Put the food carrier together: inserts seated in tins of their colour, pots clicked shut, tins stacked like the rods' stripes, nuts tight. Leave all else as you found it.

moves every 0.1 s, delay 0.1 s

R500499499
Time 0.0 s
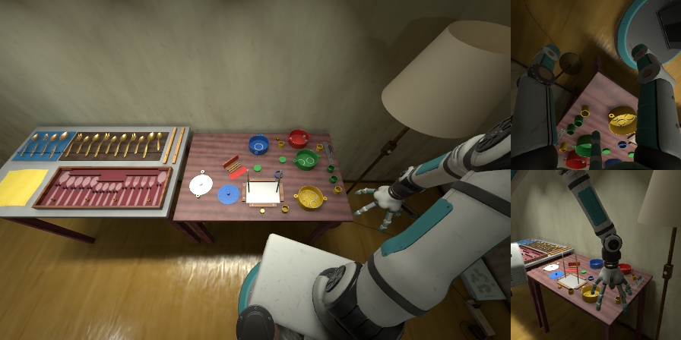C557 R627702328500600500405500532158t500410647i585472647m553573647r447573647l415472647e589553288

Ri502499499l498499499
Ri510497495l490497495
Ri519494489l481494489
Ri518494489l482494489
Ri516495489l484495489
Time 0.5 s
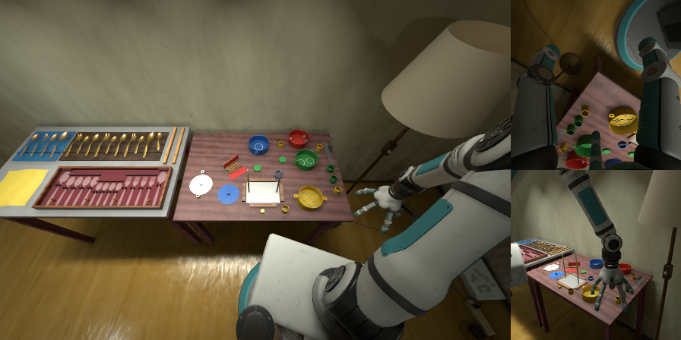C557 R627702328500600500405500532158t500410647i601467638m553573647r447573647l399467638e589553288

Ri512496491l488496491
hold
hold
hold
Rt500504500m498497500r502497500
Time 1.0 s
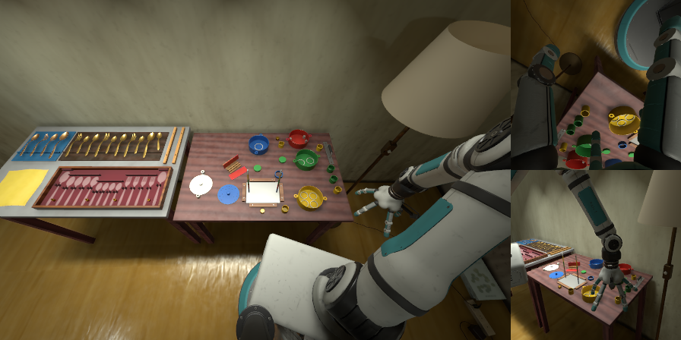C557 R627702328500600500405500532158t500410647i613463629m553573647r447573647l387463629e589553288

R500497499t500507500m496494500r504494500
R500495499t500510500m494492500r506492500
R499494499t500510500m494492500r506492500
R499493500t500509500m494492500r506492500
R498492502500499500500t500507500m494491500r506491500
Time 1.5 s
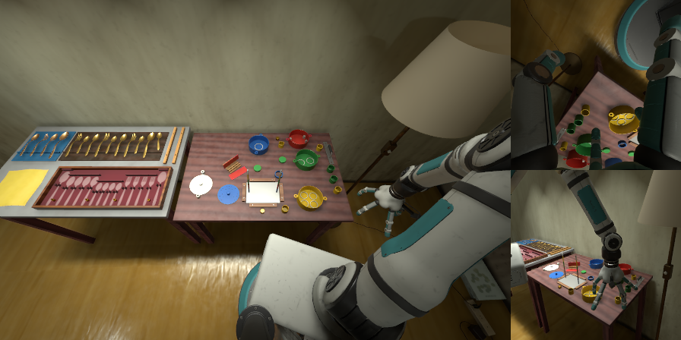C557 R627700329500600500405500532140t500422647i613463629m546563647r454563647l387463629e588552287

R497495507500498500500t500505500m494491500r506491500
R496500510499497500500t500505500m494491500r506491500
R495504512499497499500t500506500m493491500r507491500
R494506514500497499500t500507500m493491500r507491500
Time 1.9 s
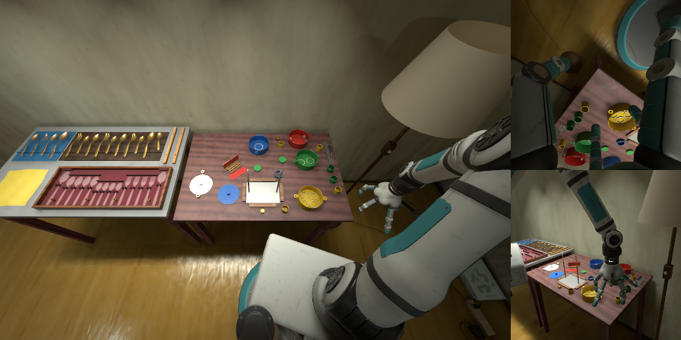C557 R626699332500600499404501529118t500430647i613463629m539553647r461553647l387463629e587553289

R493508515500496500500t500508500m493491500r507491500
R493509516499496500500t500508500m493491500r507491500
R493510516499496499500t500508500m493491500r507491500
R493511516499496499500t500508500m493491500r507491500
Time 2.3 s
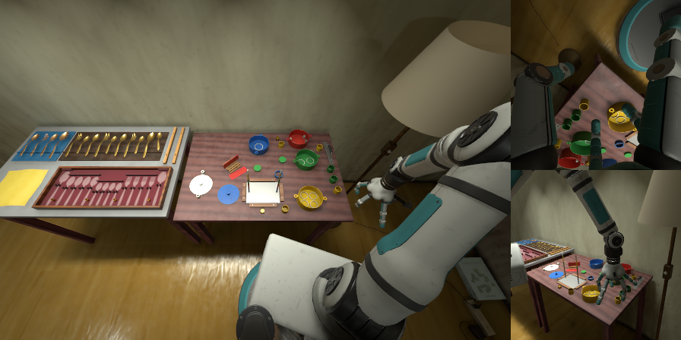C557 R623703339501600497403502523094t500439647i613463629m530542647r470542647l387463629e587557295

R493511516499496500500t500508500m493490500r507490500
R493511516500496500500t500510500m493490500r507490500
R493511516500496499500t500511500m493490500r507490500
R493511516499496499500t500511500m497495500r503495500
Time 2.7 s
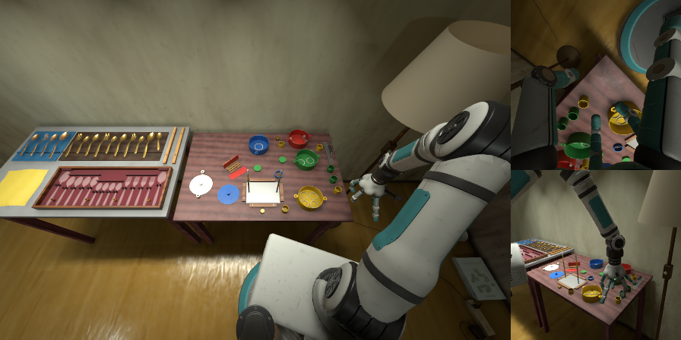C557 R620708347502600496401503517068t500450647i613463629m522531647r478531647l387463629e586562302

R493511517499496500500t500511499m497495499r503495499
R493511516499496500500t500511499
R493511516499496499500t500503499m499499499r501499499
R493511516500496499500t500508497i499501501m494493497r506493497l501501501
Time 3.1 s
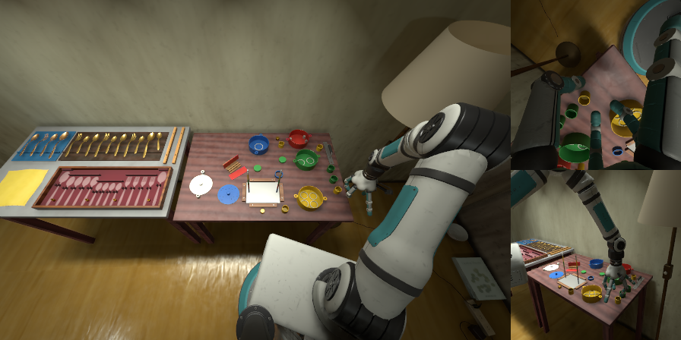C557 R616713354503600494401504511050t500464646i613463629m519525646r481525646l387463629e585568308

R493511516500496500500t500501500i500500499m499500500r501500500l500500499
R494511516499496500500t500503501i500500499l500500499
R494511516499496500500t500501502
R493511515499496500500m501500501r499500501
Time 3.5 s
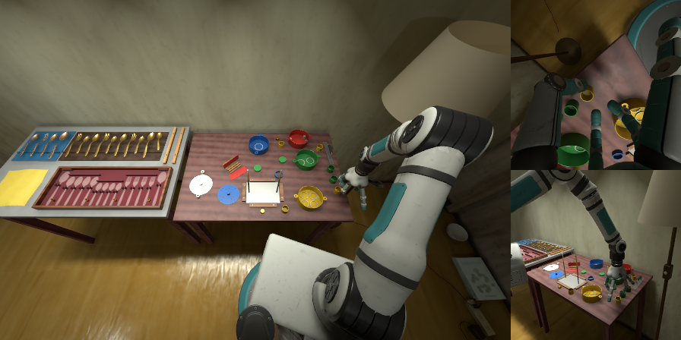C557 R613719362504600493400504504046t500467646i612464629m517524646r483524646l388464629e584574314

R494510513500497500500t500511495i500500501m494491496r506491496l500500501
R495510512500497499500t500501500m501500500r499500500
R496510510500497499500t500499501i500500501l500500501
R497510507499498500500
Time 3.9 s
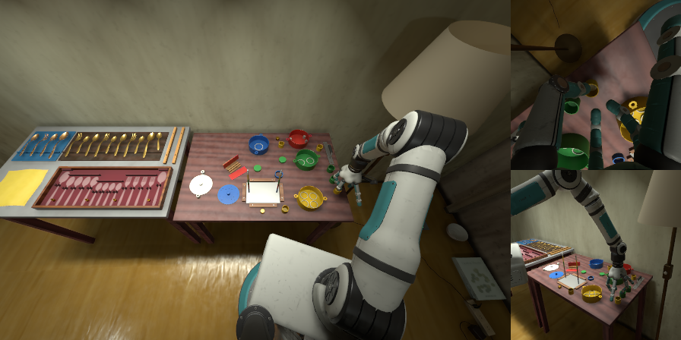C557 R611724368505600492400505499038t500472645i613463629m516521645r484521645l387463629e583580318

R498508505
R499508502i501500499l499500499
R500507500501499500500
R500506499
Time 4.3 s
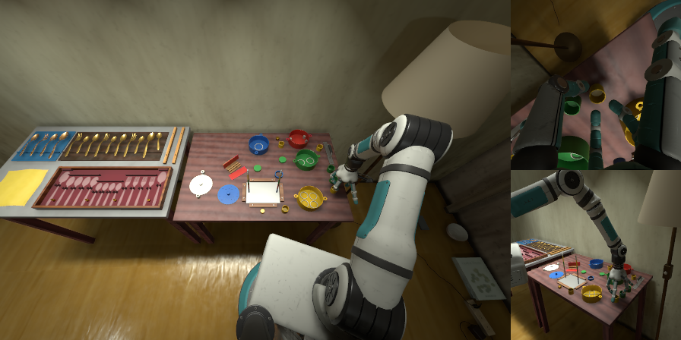C557 R610728370505599491400505498045t500469647i612464630m518525646r482525646l388464630e583584320

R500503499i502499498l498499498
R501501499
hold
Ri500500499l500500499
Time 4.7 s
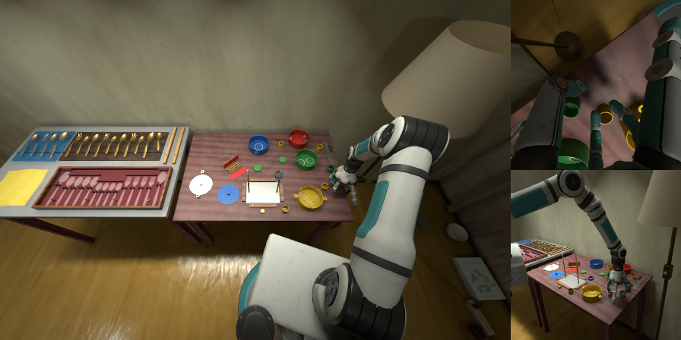C557 R610730370505600492400505497045t500469647i613463629m518525646r482525646l387463629e583585320

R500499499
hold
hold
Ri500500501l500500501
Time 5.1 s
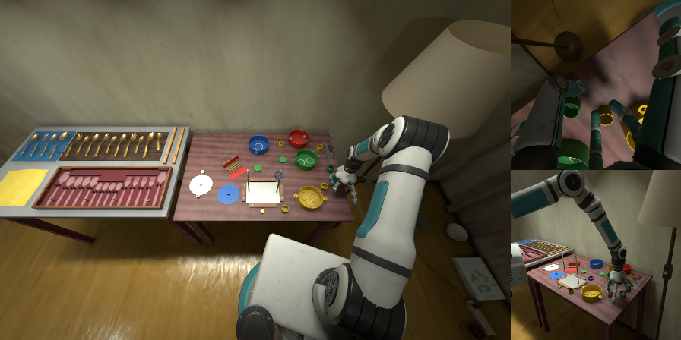C557 R610730370505600492400505497045t500469647i612464629m518525646r482525646l388464629e583585320

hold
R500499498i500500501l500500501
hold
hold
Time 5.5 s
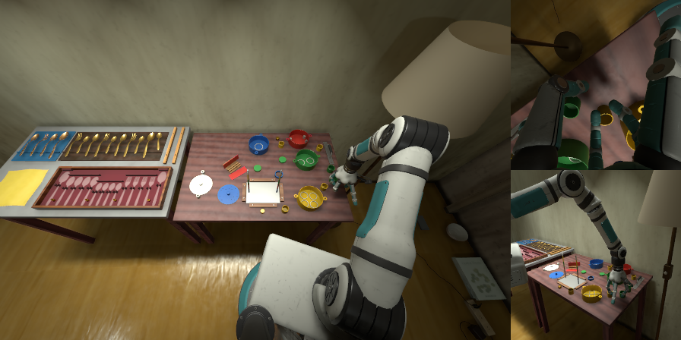C557 R610730370505600492400505497045t500469647i612464630m518525646r482525646l388464630e583585320

Ri501500499l499500499
hold
R500498499
R500494499i502499498l498499498
R500490499500502500500
R495488500500510500500
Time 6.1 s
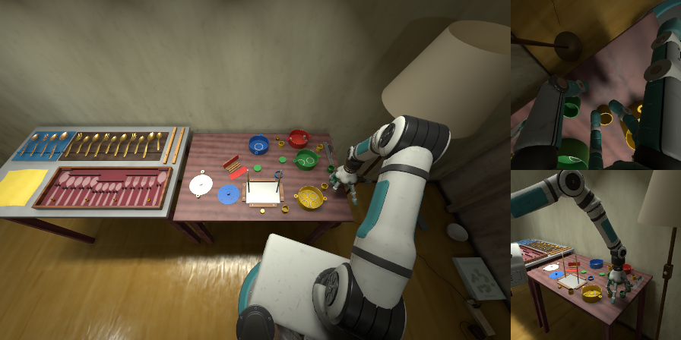C557 R610728370505600492400505497045t500469647i612464630m518525646r482525646l388464630e583583319

R489489502501519500500
R486493504501525500500
R484496504501529501500
R483498504500531501500
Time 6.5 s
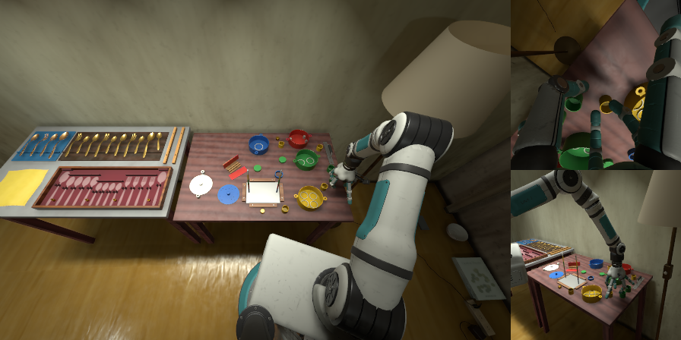C557 R605725372503600491404505528045t500469647i613463629m518525646r482525646l387463629e580581320

R483499504500531500500
R483501504500530500500
R483502504500530500500
R486507504499526500500
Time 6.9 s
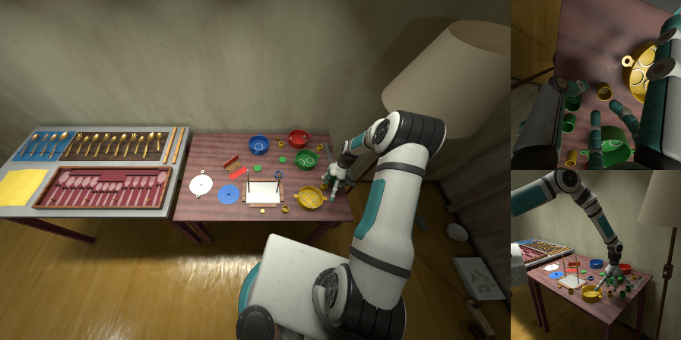C557 R597725374498600491428505569045t500469647i613463629m518525646r482525646l387463629e577581321

R489511503499521501500
R494512501500512501500
R499510499
R500505499
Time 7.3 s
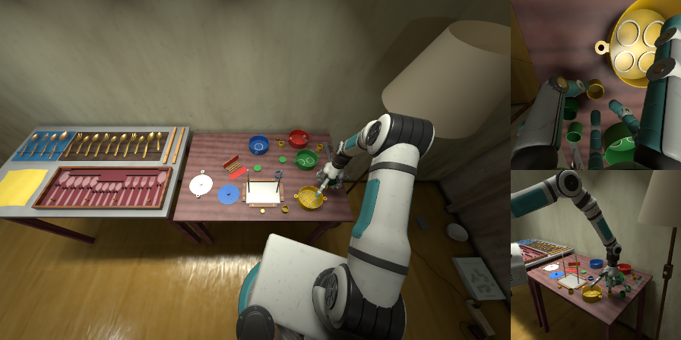C557 R593730375496599491448506585045t500469647i613463629m518525646r482525646l387463629e577586323

hold
hold
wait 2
R501502499
R501505499
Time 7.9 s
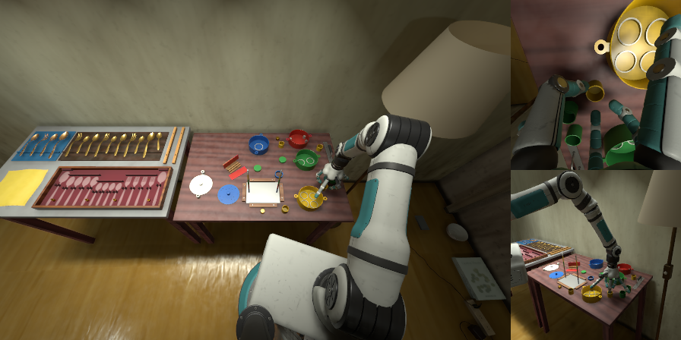C557 R593731375496599491448505585045t500469647i613463629m518525646r482525646l387463629e577586323

R501509500
R501512501
R500511500
R500507499
